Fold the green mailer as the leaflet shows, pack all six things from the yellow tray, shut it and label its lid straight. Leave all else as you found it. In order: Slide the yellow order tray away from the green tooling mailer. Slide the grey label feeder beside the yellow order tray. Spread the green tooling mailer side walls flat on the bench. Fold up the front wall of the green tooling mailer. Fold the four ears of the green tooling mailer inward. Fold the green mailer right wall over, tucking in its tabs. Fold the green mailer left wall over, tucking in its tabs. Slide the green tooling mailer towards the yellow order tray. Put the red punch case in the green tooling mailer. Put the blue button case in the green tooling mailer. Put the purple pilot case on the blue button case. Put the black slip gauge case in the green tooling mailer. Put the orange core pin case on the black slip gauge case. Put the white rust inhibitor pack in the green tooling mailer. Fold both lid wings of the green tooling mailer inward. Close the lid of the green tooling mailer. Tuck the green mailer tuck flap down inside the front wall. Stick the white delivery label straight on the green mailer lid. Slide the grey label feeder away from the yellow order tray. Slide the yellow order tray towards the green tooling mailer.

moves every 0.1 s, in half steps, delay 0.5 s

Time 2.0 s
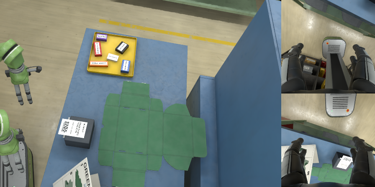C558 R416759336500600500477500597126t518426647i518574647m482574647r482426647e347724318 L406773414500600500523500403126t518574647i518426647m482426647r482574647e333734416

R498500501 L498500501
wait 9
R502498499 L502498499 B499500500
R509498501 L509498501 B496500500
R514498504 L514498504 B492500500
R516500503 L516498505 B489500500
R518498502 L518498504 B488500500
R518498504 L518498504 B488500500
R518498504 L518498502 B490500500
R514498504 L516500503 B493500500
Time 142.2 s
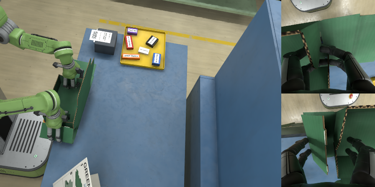C558 R446801378508600498517501599100t518442646i518558646m482559647r482442647e366753374 L456806444517598495532499595000t519486628i518473634m482494630r482509629e374753476

Rt500498500
Rt500498500
Rt500497500
Rt500497499
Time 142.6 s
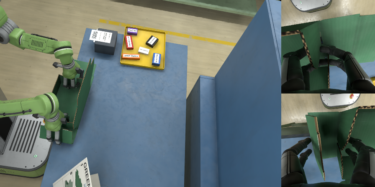C558 R445801375508600498517500599095t518447647i518558646m482559647r482443647e365753375 L456806444517598495532499595000t519486628i518473634m482494630r482509629e374753476

hold
hold
R500506506t500499500
R500514513500498500500
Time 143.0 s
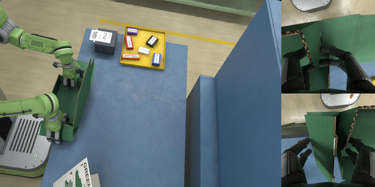C558 R445801375508600498517500599097t518445647i518558646m482559647r482442647e365753375 L456806444517598495532499595000t519486628i518473634m482494630r482509629e374753476

R501512521
R503506527
R503492527
R503478527502500499500
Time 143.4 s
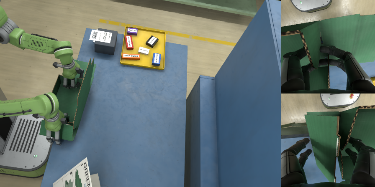C558 R446801376509600498517500599100t518442646i518558646m482559647r482442647e365753375 L456806444517598495532499595000t519486628i518473634m482494630r482509629e374753476

R503470528504498499500
R505468528505498496500
R503470528507500496500t500501500
R502470531507500496500
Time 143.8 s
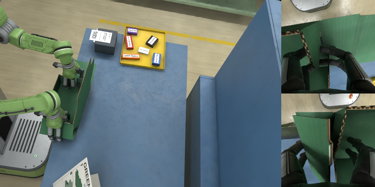C558 R446803380508600498516500599101t518441646i518558646m482559647r482442647e365753374 L456806444517598495532499595000t519486628i518473634m482494630r482509629e374753476

R503472533507500496500t500502500
R503476533507498496500
R501480527507498496500
R501484523507500496500t500501501
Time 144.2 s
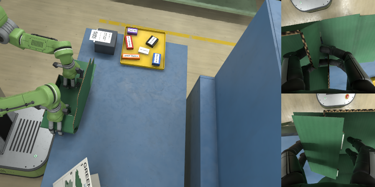C558 R447797386510599501515498599101t518441646i518558646m482559647r482442647e366753374 L456806444517598495532499595000t519486628i518473634m482494630r482509629e374753476

R500492513
Rr500501500
hold
Rr500502499
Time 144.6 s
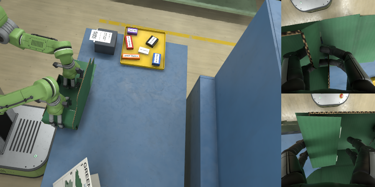C558 R448792393514599506515492599100t518442646i518558646m482559647r482441647e367752374 L456806444517598495532499595000t519486628i518473634m482494630r482509629e374753476

Ri500491500m500491500
Ri500479501m500479501
Ri500483502m500482502
Ri500486502m500479499
Ri500487501m500480497
Ri500486501m500480497
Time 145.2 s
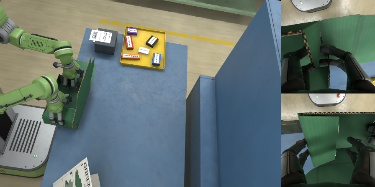C558 R448790395515599508515490598101t518441647i518558646m482559647r482441647e367752374 L456806444517598495533499595000t519486628i518473634m482494630r482509629e374753476

Ri500485500m500481495
Ri500485499m500481494
Ri500484498m500482493r500502501
Ri500484497m500483491
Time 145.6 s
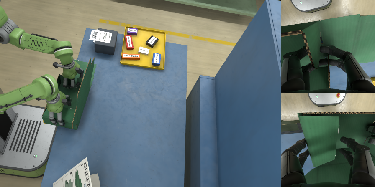C558 R448790395515599508515490598082t518441647i518540648m482538648r482441646e367752374 L456806444517598495533499595000t519486628i518473634m482494630r482509629e374753476

Ri500483496m500484490
hold
hold
Ri500487496m500487488
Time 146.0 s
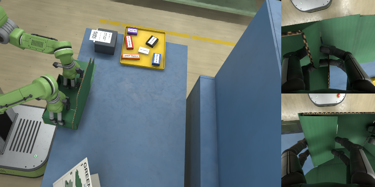C558 R448790395515599508515490598066t518441647i518523649m482513642r482441646e367752374 L456806444517598495532499595000t519486628i518473634m482494630r482509629e374753476

Rm500487487r500505501
Rt500505501i500488496m500493491
Rm500494490
Rm500496491
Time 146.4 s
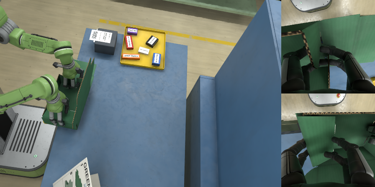C558 R448790395515599508515490598062t518439646i518517649m482494632r482439646e367752374 L456806444517598495532499595000t519486628i518473634m482494630r482509629e374753476

Rm500496491
Rm500498492
Rm500499493
Rm500500494
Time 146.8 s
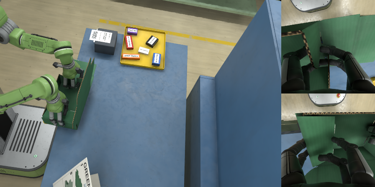C558 R448790395515599508515490598062t518439646i518516649m482482620r482439646e367752374 L456806444517598495532499595000t519486628i518473634m482494630r482509629e374753476

Rm500500494
hold
hold
hold
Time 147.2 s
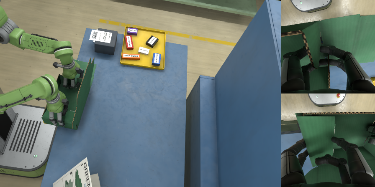C558 R448790395515599508515490598062t518439646i518516649m482477609r482439646e367752374 L456806444517598495532499595000t519486628i518473634m482494630r482509629e374753476

R500506500496500493500
R500514500491502486500
R497522497485504480500
R497522491481504475500
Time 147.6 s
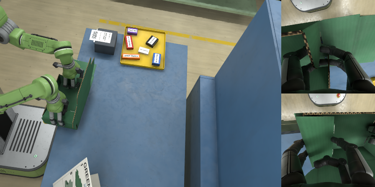C558 R448790395515599508515490598060t518439647i518515649m482477602r482438646e367752374 L456806444517598495532499595000t519486628i518473634m482494630r482509629e374753476

R496518482486502477500i500495498m500501496
R496512476492502482500
R496506470496502489500
R495500474
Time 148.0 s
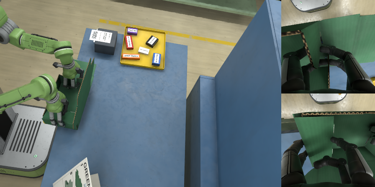C558 R448792395520598505515492599059t518439647i518514649m482477601r482438646e364753373 L456806444517598495532499595000t519486628i518473634m482494630r482509629e374753476

hold
R499500496
hold
L500500500500500500500
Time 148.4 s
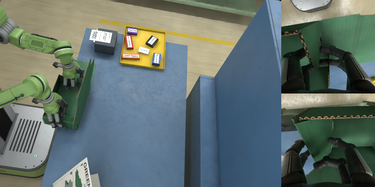C558 R448795392535594495516499599047t518444647i518507646m482478598r482443647e356753370 L456806444517598495532499595000t519486628i518473634m482494630r482509629e374753476

R498498501i500496499
hold
hold
hold
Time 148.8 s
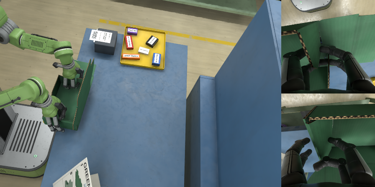C558 R448796388537593494517499599047t518444647i518507646m482478597r482443647e353753369 L456806444517598495532499595000t519486628i518473634m482494630r482509629e374753476

R498502494 L498500501
R499502490 L496500499
R497500486
R497498486499500498500
R499498490
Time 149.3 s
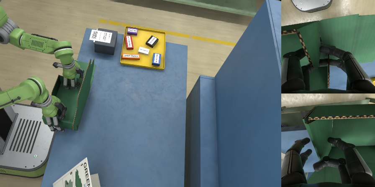C558 R448795388537593494517500599047t518444647i518506646m482478597r482443647e353753369 L456806444517598495532500595000t520486628i518473635m482494630r482509629e374753476

R498500494
hold
hold
hold
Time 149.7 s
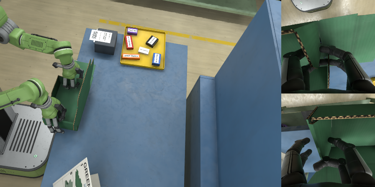C558 R448796386537593494517500599047t518444647i518507647m482478597r482443647e352752370 L456806444517598495532500595000t520486628i518473635m482494630r482509629e374753476

Rt500499498i500501500
Rt500509501
Rt500532502
Rt500531502i500496497
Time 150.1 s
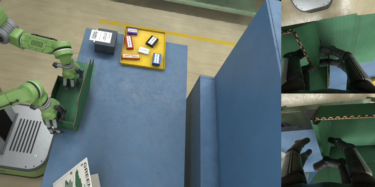C558 R448796385537593494517500599047t518444647i518507647m482478597r482443647e351752370 L456806444517598495532500595000t520486628i518473635m482494630r482509629e374753476

Rt500522499i500493495
Rt500509498i500492495
Rt500505498i500490494
Rt500503498i500490495
Rt500500498i500491497
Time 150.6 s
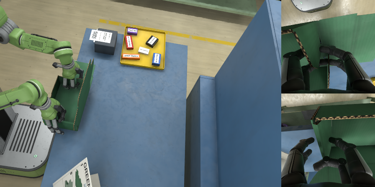C558 R448796385537593494517500599029t518464649i518509647m482478597r482443647e351752370 L456806444517598495532500595000t520486628i518473635m482494630r482509629e374753476

Rt500499498i500493500
Rt500500498i500496502m500500501
Rt500503497i500500503
Rt500507497i500504503
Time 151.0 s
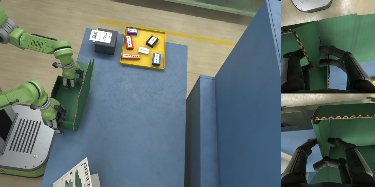C558 R448796385537593494517500599012t518477647i518505644m482478597r482443647e351752370 L456806444517598495532500595000t520486628i518473635m482494630r482509629e374753476

Rt500486497i500496496
Rt500500497i500495495
Rt500523495
Rt500530491
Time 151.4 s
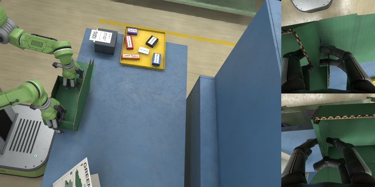C558 R448796385537593494517500599010t518476645i518502646m482478597r482443647e351752370 L456806444517598495532500595000t520486628i518473635m482494630r482509629e374753476

Rt500529489
Rt500528486m500500499 L498500501500502500500
Rt500528486
Rt500527485 L499500498
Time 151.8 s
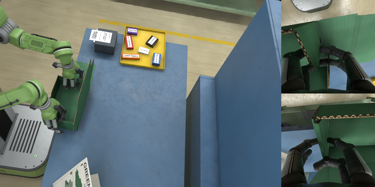C558 R448796385537593494517500599014t518474642i518504645m482478598r482443647e351752370 L456806444517598495532500595000t520486628i518473635m482494630r482509629e374753476

Rt500527484
Rt500527484
Rm500500501
R500500506
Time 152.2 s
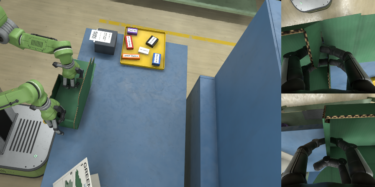C558 R447796385537593494517500599003t518492642i518511647m482478597r482443647e351752370 L456806444517598495533499594000t519487628i518473635m482494630r482510629e374753476

hold
R500502506499500503500
R502502506494502513500
R504502507488504521500
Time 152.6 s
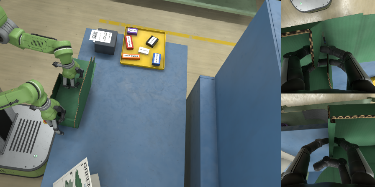C558 R448796385537593494516500599003t518498643i518517648m482478597r482443647e351752370 L456806445517598495534499594000t519487628i518473635m482494630r482510629e374753476

R504504507486506528500
R504504507485506530500
R504508507487504525500
R502512506491504516500
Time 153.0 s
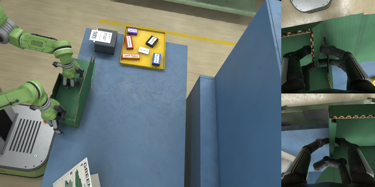C558 R447796384536593493516501599003t518499643i518518648m482478598r482443647e351752370 L456806445517598495534499594000t519487628i518473635m482494630r482510629e374753476

R499520504m500502504
R499526504m500503507
R499530504m500504511
R499534503500500506500m500505513 L501500496500498500500
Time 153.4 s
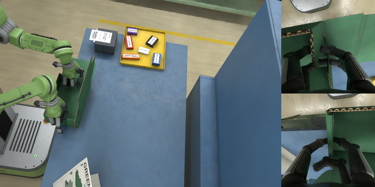C558 R448796385518597482518515597004t518499643i518519649m482477596r482443647e364753373 L456806445517598495534499594000t519487628i518473635m482494630r482510629e374753476

R499534503m500507514
R499534503500502506500
hold
hold
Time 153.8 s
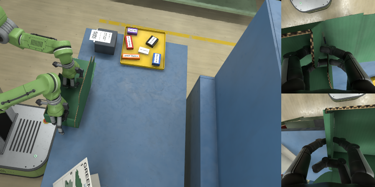C558 R448797385515597479518518597004t518498643i518519649m482477594r482443647e368753374 L456806445517598495534499594000t519487628i518473635m482494630r482510629e374752476

hold
R498526501 Lt500492491i500515496m500506496r500493496
R497520499500502506500 L501498496t500499499i500502500m500501500r500499500
R501514496504500505500 Lt500501500i500500502m500499500r500501500
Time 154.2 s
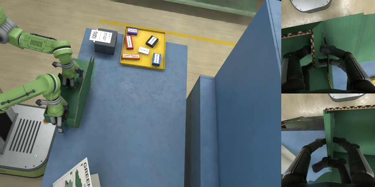C558 R448797385515597479517518597004t518498643i518519648m482477595r482443647e368753374 L455806445518598495533499594000t519487628i518473635m482494630r482510630e374753476

R503510491508498504500 L501498497t500501500i500499503m500498500r500502500
R509510489513496502500 L502496499t500502500i500499504m500497500r500502500
R513512487520494502500 Lt500502500i500498505m500497500r500503500
R511516490520494502500m500499499 L501496497t499517502i500490509m500489500r500508500
R508518493513496502500t500522484m500496497 L501496497t499530502i500482507m500485500r500516500
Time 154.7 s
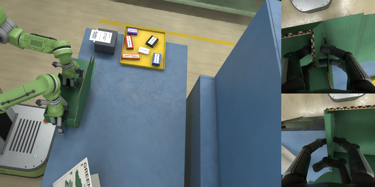C558 R448797385515597480517518597005t518499642i518519649m482478596r482443647e368753374 L455806444517598495533499594000t519488629i518473635m482494631r482510630e374753476

R503522495508498504500t500522484i500476492m500495496 L506490498t500531502i500476505m500482500r500519500
R501522497m500495499 L511486496500498500500t500525501i500471501m500485500r500515503
R502522499t500519486i500473491m500497502 L514480485499488498500t500515501r500507503
Rt500519485i500475492m500501505 L511478471499478496500t500508500i500496499
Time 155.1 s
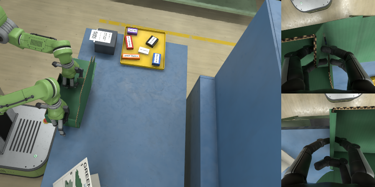C558 R450796383516598490514508599004t519502642i518522650m482480599r482443647e367753374 L455805444517598495533499594004t519490629i518470640m482491631r482513630e374753476

Rm500506508 L504484448498470494500i500505500
L504492429498468494500t500501498i500507500
L516500423499478496500i500501500
Rm500504503 L535504427i500505500
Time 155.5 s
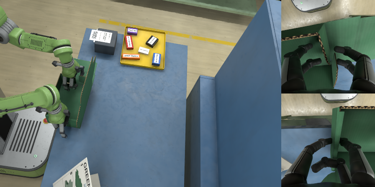C558 R450797382516599498511500599003t519506639i518525650m482475594r482443647e366753374 L456803444518598495532499595062t519524632i518446648m482473631r482532631e375752475

Rm500506504 L545504445i500510500
Rm500508507 L545502464i500512500
Rm500507509 L530502483i500512495
Rt500517486m500507513 L513502496i500512489
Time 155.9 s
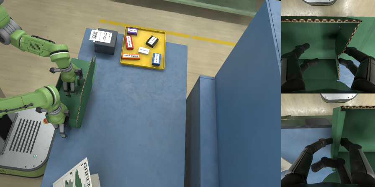C558 R450797382516599499511500599003t519507639i518526650m482475595r482443647e366753374 L457799434522597498513499599073t519532632i518443647m482469631r482535634e379753474

R499520503495500504500m500507514 L504500501t500501503i500512485
L501498502t500493502i500517500m500514495r500483494
L494494506t500482495i500529497m500526487r500470485
L486488513t500477489i500535491m500530483r500467479
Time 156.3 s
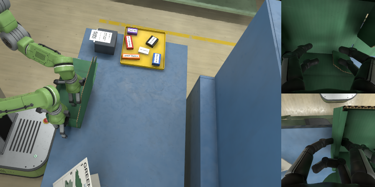C558 R451798382516599499511499599003t519509638i518528650m482478593r482443647e366753374 L465800422523597499509499600064t519532630i518452647m482469631r482535634e390752467

R497520505 L474474522t500507500i500490494m500487505r500513503
L466460530t500516504i500478496r500528511
L470454542500500506500r500532511
L481454555502500512500r500511502
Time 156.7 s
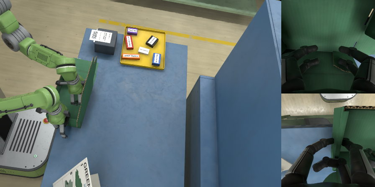C558 R451797382517599499511499599003t519510638i518529650m482478596r482443647e366753374 L467799421523597498509499600047t519531633i518469635m482471630r482531633e391752466

L490468577503500520500r500500499
L493488599503500528500r500496499
L493504610503500527500r500497500
L493514612502500518500
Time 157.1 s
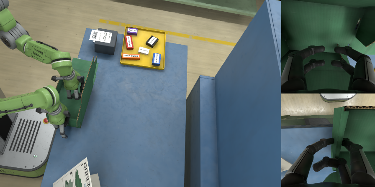C558 R451797382517599499511499599003t519510638i518529650m482478596r482443647e366753374 L461794425523597498510500600032t519526630i518478632m482478628r482523629e386752469

L493524612501498510500
L493530612499498504500
L491534611499500503500
L491532611498500501500
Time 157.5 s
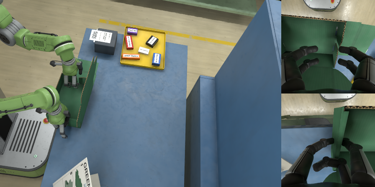C558 R451797382517599499512499599003t519510638i518529650m482478596r482443647e366753374 L457787440510599498510500600048t519532631i518468631m482469631r482534631e384749471

L491532611498500501500
L493532612
L493532612500500500500
L492532606498500501500
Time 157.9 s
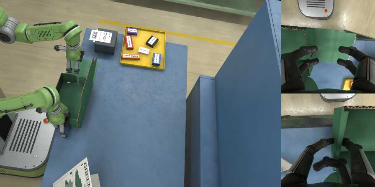C558 R451797382517599499511499599003t519510638i518529650m482478596r482443647e366753374 L455791463502600497509503600048t519532631i518468631m482468631r482532631e380748473

L494526589
L495520565
L498512537
hold
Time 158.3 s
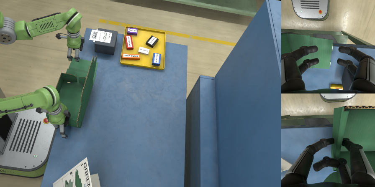C558 R451797382517599499512499599003t519510638i518529650m482478597r482443647e366753374 L452797486502600494509505599048t519532631i518468631m482468631r482532631e378749472

hold
hold
hold
hold
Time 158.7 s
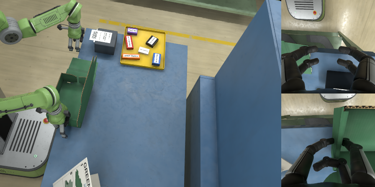C558 R451797382517599499512499599003t519510638i518529650m482478596r482443647e366753374 L450803504502600492509507599048t519532631i518468631m482468631r482532631e382750473

L503502501
hold
hold
L503500501
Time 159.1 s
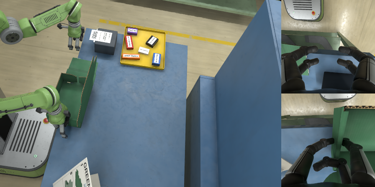C558 R451797382517599499512499599003t519510638i518529650m482478596r482443647e366753374 L450803506502600493509506599048t519532631i518468631m482468631r482532631e382750473

hold
L501504502
L494520506498502501500
L486538513
L484558516500504500500
L486572513
L492572507
L497566499
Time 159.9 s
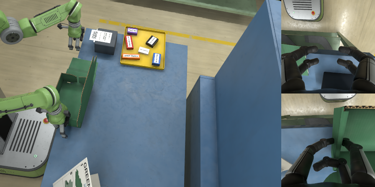C558 R451797382517599499512499599003t519510638i518529650m482478597r482443647e366753374 L450804506502600493510506599048t519532631i518468631m482468631r482532631e382750474

L499548485
L497528473
L495502466
L494476464
